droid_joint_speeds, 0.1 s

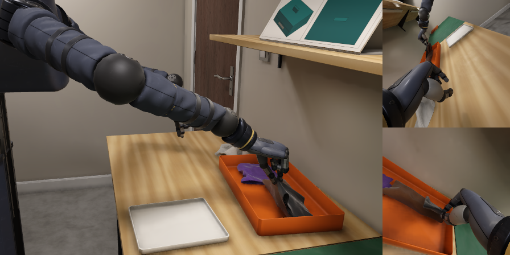R joints 68 51 -95 80 19 -36 81, 679 -335 116, 27 -3 -96, 95 -12 27, 0, tips 16 39 125, 16 53 126, 7 45 63, -10 43 56, -22 42 51. L joints 42 45 -59 86 104 -54 -68, 509 150 95, 3 -21 -98, -12 97 -21, 10, tips 15 -29 125, 15 -65 125, 7 -44 74, -10 -40 66, -21 -39 60. Torso joints 793. Base. Camera 265 -1173 520, 20 94 -28, 98 -20 2

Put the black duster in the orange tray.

[-0.08, 0.01, 0.00, 0.03, -0.01, -0.02, 0.03, 1.00, 0.000, 0.000, 0.000, 0.000, 0.000, 0.000, 0.000, 0.000, 0.000, 0.000, 0.000, 0.000, 0.000, 0.000, 0.000, 0.00, 0.00, 0.00, 0.00, 0.00, 0.00, 0.00, 0.90, 0.000, 0.000, 0.000, 0.000, 0.000, 0.000, 0.000, 0.000, 0.000, 0.000, 0.000, 0.000, 0.000, 0.000, 0.000, 0.000, 0.000, 0.000, 0.00]
